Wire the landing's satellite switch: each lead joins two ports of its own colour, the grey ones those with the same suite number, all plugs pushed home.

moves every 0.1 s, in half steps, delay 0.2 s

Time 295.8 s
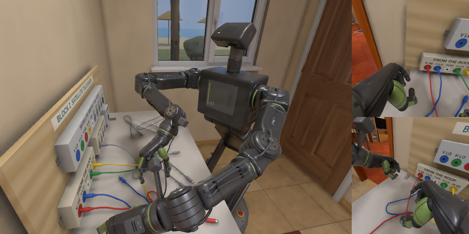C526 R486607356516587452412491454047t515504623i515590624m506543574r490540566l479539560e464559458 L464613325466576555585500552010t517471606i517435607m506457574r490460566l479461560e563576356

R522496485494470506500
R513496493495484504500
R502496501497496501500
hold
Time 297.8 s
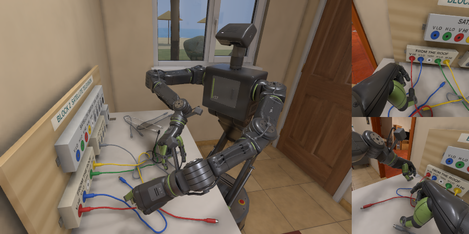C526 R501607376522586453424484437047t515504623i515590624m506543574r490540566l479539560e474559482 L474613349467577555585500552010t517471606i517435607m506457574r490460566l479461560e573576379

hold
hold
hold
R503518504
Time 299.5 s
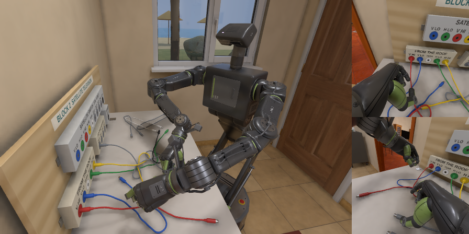C526 R502626376522586453424484437047t515504623i515590624m506543574r490540566l479539560e475572481 L474613349467577555585500552010t517471606i517435607m506457574r490460566l479461560e573576379

R498526499
R499524502
R503520504
R507512508
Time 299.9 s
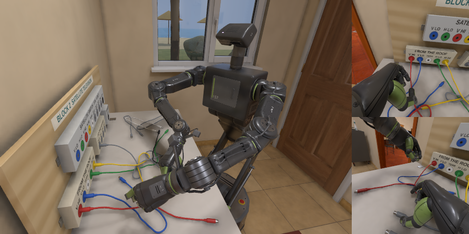C526 R501633375523586454426485435047t515504623i515590624m506543574r490540566l479539560e476576481 L474613349467577555585500552010t517471606i517435607m506457574r490460566l479461560e573576379

R512502511
R515498515
R519498515
R519498515
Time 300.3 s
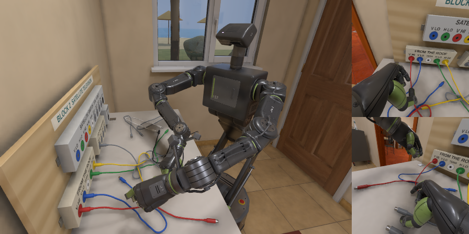C526 R503635377523586454426485435046t515505623i515590624m506543574r490540566l479539560e476578481 L474613349467577555585500552010t517471606i517435607m506457574r490460566l479461560e573576379

R520496513t500501498i500496495
R513490509t501508491i501488483
R506484506t501511484i501489484
R503482504502500496500t501511485i501491489
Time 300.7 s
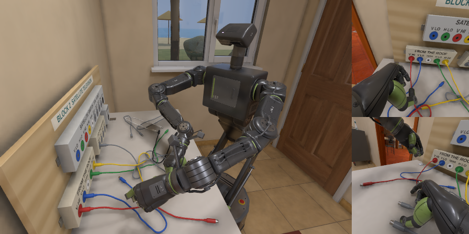C526 R507635379523586454426485435041t516508621i515583619m506543574r490540566l479539560e476578481 L474613349467577555585500552010t517471606i517435607m506457574r490460566l479461560e573576379

R504484505507500492500t500509491i501490497
R508488507508500490500t500509497i501488500
R508492507508500490500t500508500i500497500
R508494507507498492500t501509497i501494497m500500499r500500499l500500499
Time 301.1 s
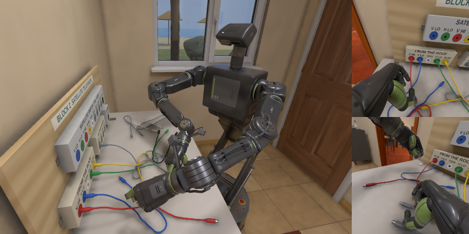C526 R508632380526586456425489435023t516519607i517572608m506543574r490540566l479539560e476575481 L474613349467577555585500552010t517471606i517435607m506457574r490460566l479461560e573576380

R506496506507498492500t500499500i500497500m500500501r500501500l500499500
R506498506506500494500t501503499i501495499m500500501r500501500l501500500
R504498505505500496500t501510496i503485494m500500498r500500498l500500499
Rt501502500i500500501m500501500r500499500l500501500
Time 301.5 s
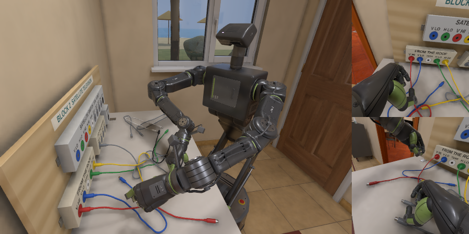C526 R510632381532587461425498434013t517526606i518565607m506543574r490541566l479539559e476574481 L474613349467577555585500552010t517471606i517435607m506457574r490460566l479461560e573576380

Rt500501500i500499500
Rt500496503i498508504m500500502r500500501l500500501
hold
hold
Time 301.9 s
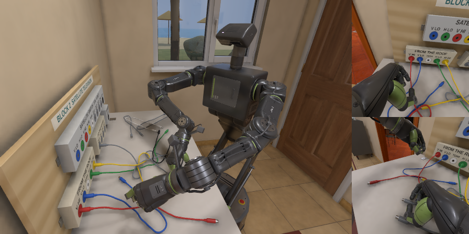C526 R510632381533587462425500434007t518530605i518561606m506544574r490540566l478539559e476573481 L474613349467577555585500552010t517471606i517435607m506457574r490460566l479461560e573576380

R495510497
R488520493
R486526492
R488524493
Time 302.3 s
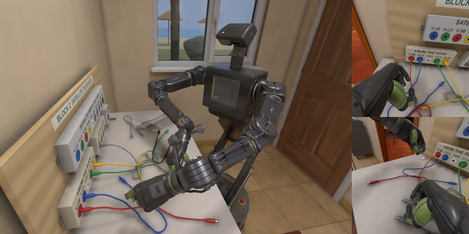C526 R510633380533587462425500434010t518529607i518564608m506544575r490540566l478539560e476575481 L474612349467577555585500552010t517471606i517435607m506457574r490460566l479461560e573576379

R493520496
R497518501
R501518503
R501516503
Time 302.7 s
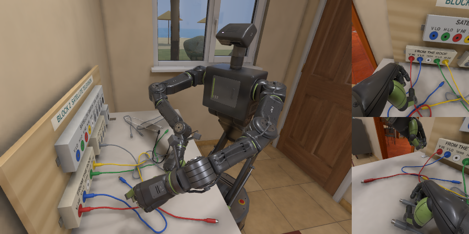C526 R507639379533587463425500434010t518529607i518564608m506544575r490540566l478539560e477578480 L474613349467577555585500552010t517471606i517435607m506457574r490460566l479461560e573576379

R501510503
hold
hold
Rt499505500i500495500
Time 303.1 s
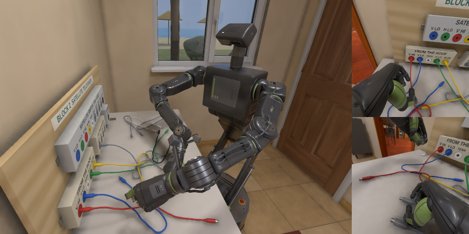C526 R507641379533587462425500434010t518529606i518564608m506544575r490540566l478539560e478579480 L474612349467577555585500552010t517471606i517435607m506457574r490460566l479461560e573576380

hold
hold
Ri501495500
hold
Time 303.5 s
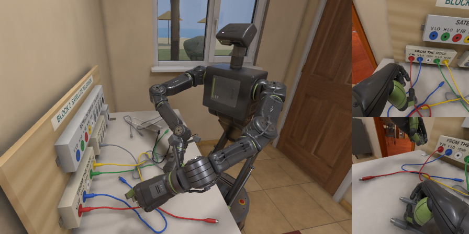C526 R507641379533587462425500434004t518533606i518560608m506543575r490540566l478539560e478579480 L474613349467577555585500552010t517471606i517435607m506457574r490460566l479461560e573576380

Ri500500501
Rt500505497i501494497m500500498r500500499l501500499
Rt501512494i502488493m500500497r500500497l501500497
Rt502518490i504483489m500500497
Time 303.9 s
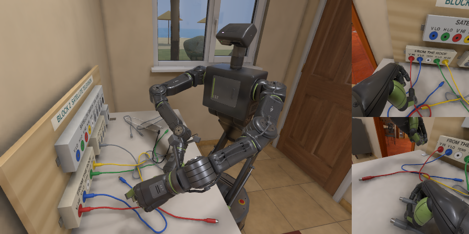C526 R507641379533587462425500434002t518534606i519558608m506544574r490540566l479539559e478579480 L474612349467577555585500552010t517471606i517435607m506457574r490460566l479461560e573576380

Rm500500497r500500497
Rm500500497r500500497l501500498
Rm500500497l501501498
Rm500500497r500500497l500500498
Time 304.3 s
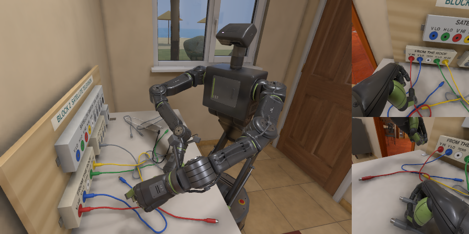C526 R507642379533587462425499434000t518535605i519557607m506544570r490540562l479539556e478580480 L474612349467577555585500552010t517471606i517435607m506457574r490460566l479461560e573576380

R503498504m500500497r500500497l500500498
R499476506501504498500
R493448508501510498500i504483490m500500497r500501498l500501498e491462500
R480428519501526498500t501512494i503487493m500500497r500501498l500501498e488458505
